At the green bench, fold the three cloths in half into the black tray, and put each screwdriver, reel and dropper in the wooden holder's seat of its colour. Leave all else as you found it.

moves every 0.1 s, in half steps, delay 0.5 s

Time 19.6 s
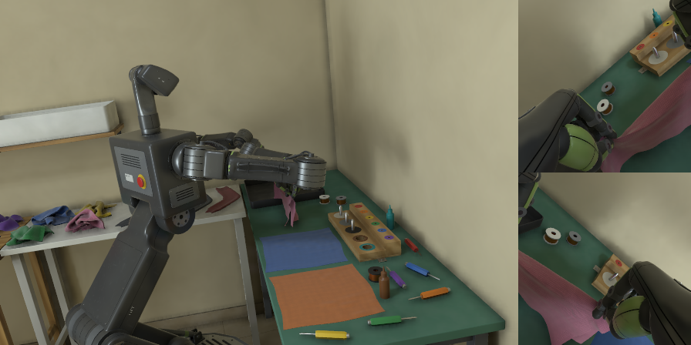C516 R510630619512599506596487526000t511554617i520541622m504561623r488553619l473550609e525589548 L505630663513599496401513502000t514459621i522451625m504445621r489458619l472451610e409592704

hold
hold
hold
hold
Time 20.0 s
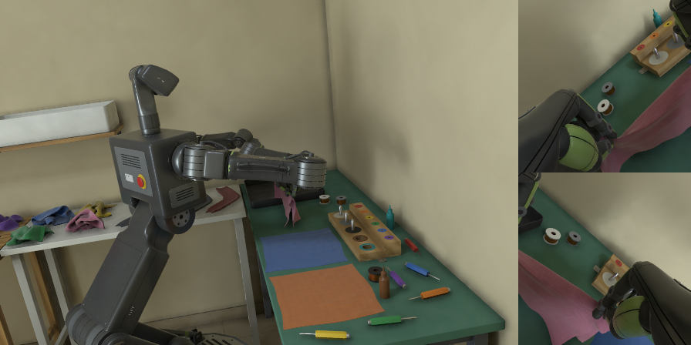C516 R510630619512599506596487526000t511554617i520541622m504561623r488553619l473550609e525589548 L505630664513599496401513502000t514459621i522451625m504445621r489458619l472451610e409592704

hold
hold
Le500492502
Le500464508
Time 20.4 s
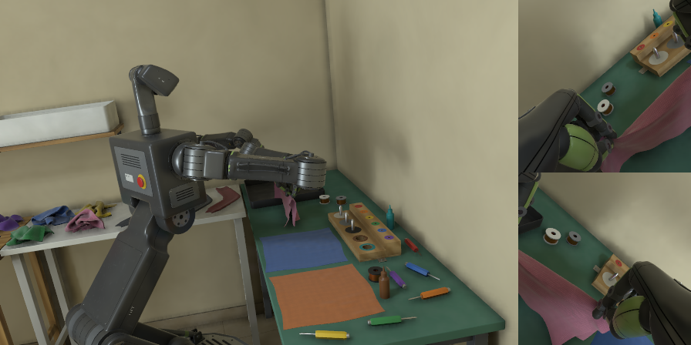C516 R510630619512599506596487526000t511554617i520540622m504561623r488553619l473550609e525589548 L505630664513599496401513502000t514459621i522451625m504445621r489458619l472451610e409592704

Le502442510
Le506434506
L496498498e506438502
Re500498500 Le508436498
Le510436494
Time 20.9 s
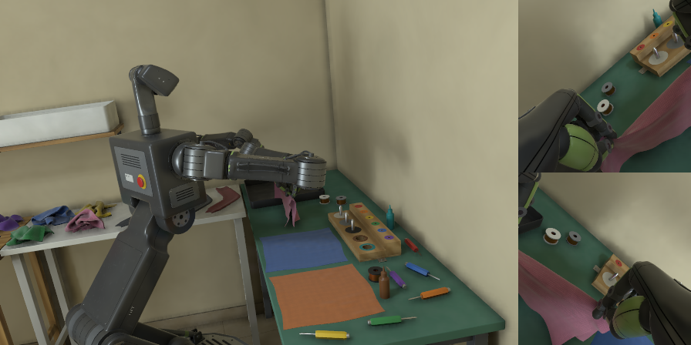C516 R510630619512599506596487526000t511554617i520540622m504561623r488553619l473550609e525589548 L505630663513599496401513502000t514459621i522451625m504445621r489458619l472451610e409592704

R498496502500500498500 L498496502e506448494
R500490506502500494500 L500490506500502496500e502470496
R500486512502500490500e504486522 L500486512502500490500
R502476520502500482500e508472536 L502476522502500482500
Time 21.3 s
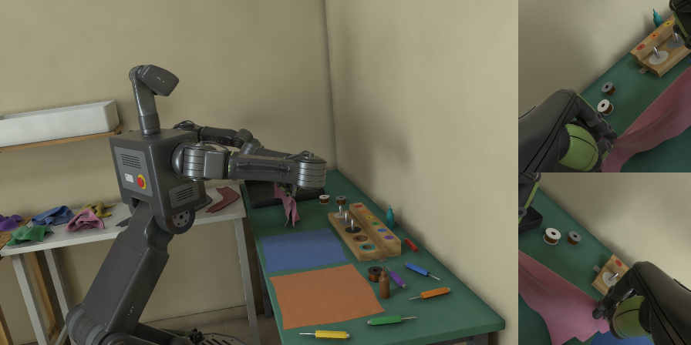C516 R510630619512599506596487526000t511554617i520540622m504561623r488553619l473550609e525589548 L505630663513599496401513502000t514459621i522451625m504445621r489458619l472451610e410578706

R506468530502500476500e507466552 L506470530502500476500
R508468540502502474500e505456566 L506470540502500474500
R509470550502500474500e501444574 L509474550504500476500
R509478560504500478500e497452574 L509480562504500478500m501503499
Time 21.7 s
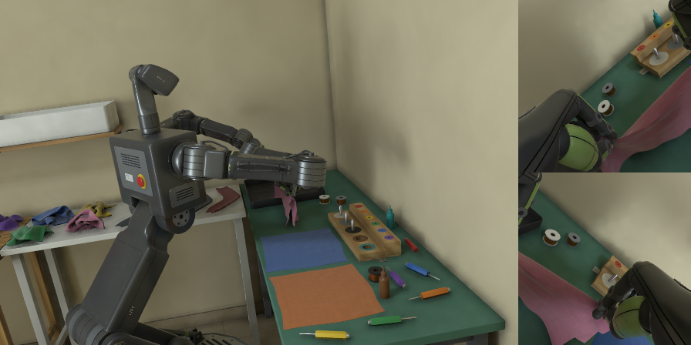C516 R511629619514599507595485526000t511554617i520540622m504561623r488553619l473550609e525589549 L505630664514599496401514502000t514459621i522451625m504445621r489458619l472451610e411567705

R509486566502500482500e491462572 L507488570502500482500t508475486
R509490572502500486500e485456574 L507492576502500486500
R509494576502500490500e477454576 L507498578502500492500m500506498
R509494578502500492500e475454570 L507498578500500494500
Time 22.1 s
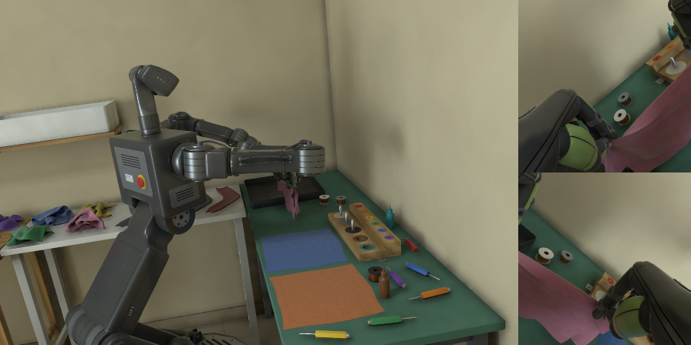C516 R513624626529595508592470525000t511554617i520540622m504561623r488553619l473550609e526581560 L507624670530596498405530502000t511455620i522452625m504443622r489458619l472451610e405570708

R507498576e469458568 L507502578500500496500
R507496576500500498500e465460566 L507500576
R507496576e465468560 L507500576
R507498576502500500500e467490556 L507498578
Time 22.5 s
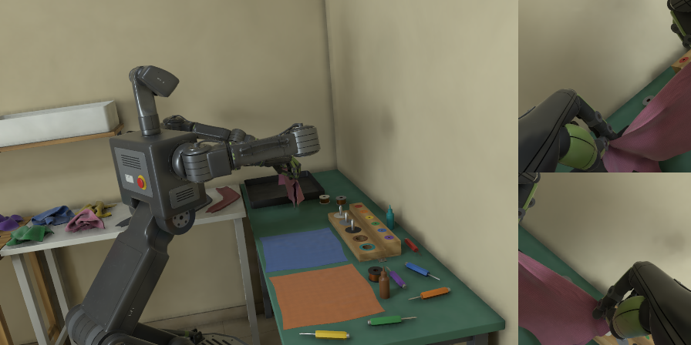C516 R516621641542590510587457525000t511554617i520540622m504561623r488553619l473550609e524571577 L510621685542591500409542503000t510453619i522453625m505441623r489458619l472451610e398573711

R507500576 L507496580e554452461
R507500578 L507498580502500500500e544494476
R505502574 L505504574e536524490
R505506570500500500500 L505508570e526540496
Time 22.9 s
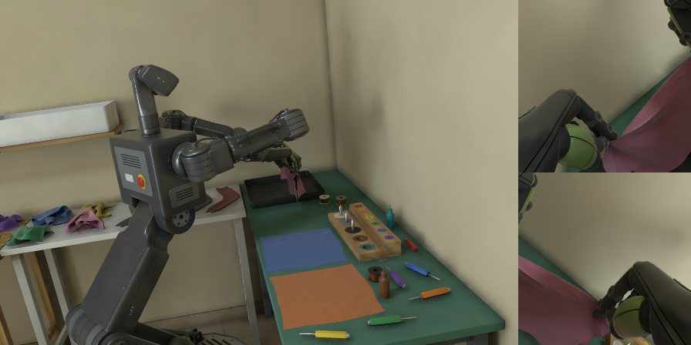C516 R518621659545589509585454524000t511554617i520540622m504561623r488553619l473550609e517561592 L512622703545589499411545503000t510453619i522453625m504441623r489458619l472451610e398565710

R505510562 L505514562500500500500e526556500
R504522548 L505526550e526562496
R506530534 L506532536e524568496
R506534524 L504532524e522564496
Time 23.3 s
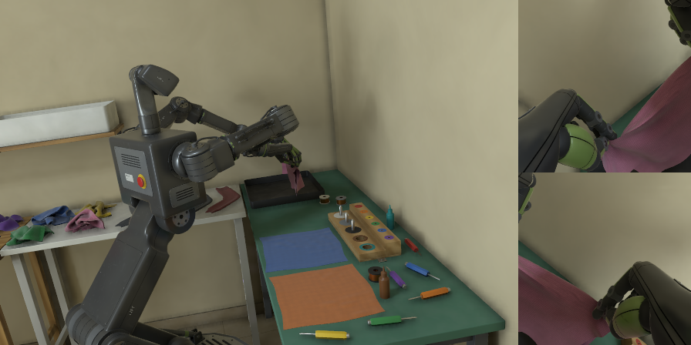C516 R519621676545589510585454524000t511554617i520540622m504561623r488553619l473550609e510561604 L514621721546589500411546503000t510453619i522453625m504441623r489458619l472451610e409554703

R504532516 L502528516e518552492
R502524506 L500518508
R502512502 L500508504
hold
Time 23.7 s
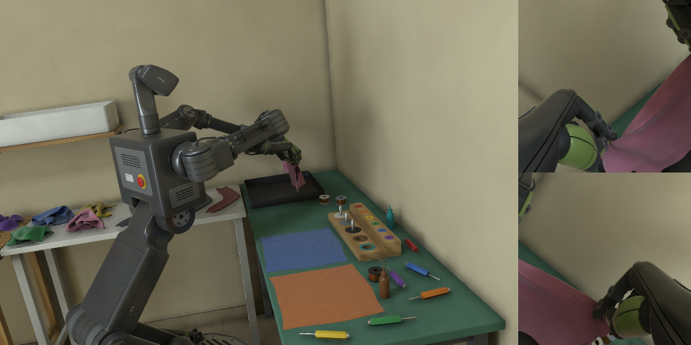C516 R521624690545589509585454524000t511554617i520540622m504561623r488553619l473550609e503565613 L515625735546589499411546504000t510453619i522453625m504441623r489458619l472451610e414564703

hold
hold
hold
L498496498500500502500
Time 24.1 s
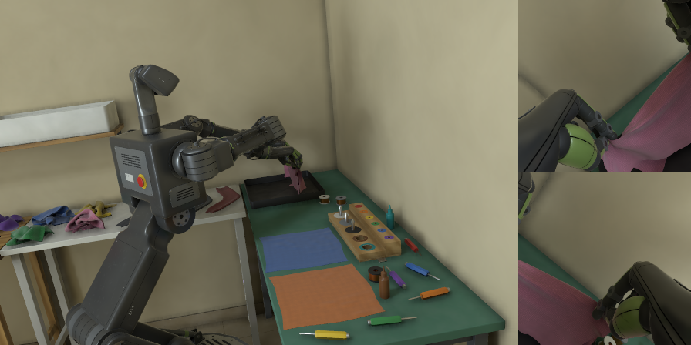C516 R522630695545589509585454524000t511554617i520540622m504561623r488553619l473550609e500570617 L516631740546589499411546503000t510453619i522453625m504441623r489458619l472451610e417574702

hold
L498498496
hold
hold
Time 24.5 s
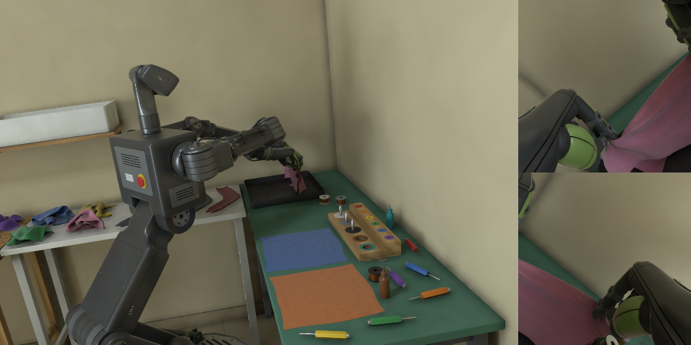C516 R522631695545589509586454524000t511554617i520540622m504561623r488553619l473550609e500571617 L517632740546589500411546504000t510453619i522453625m504441623r489458619l472451610e417575701

hold
hold
hold
hold
